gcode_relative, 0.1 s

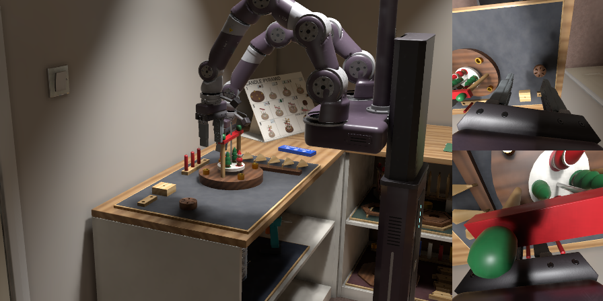R 543 -105 107, 17 0 -99, -1 100 0, 24. L 420 220 230, 0 0 -100, 26 97 0, 57. Base. Camera -409 1840 728, 42 -87 -28, -90 -43 0

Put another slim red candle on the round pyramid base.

T1 G91 G1 X3.1 Y-0.5 Z11.1
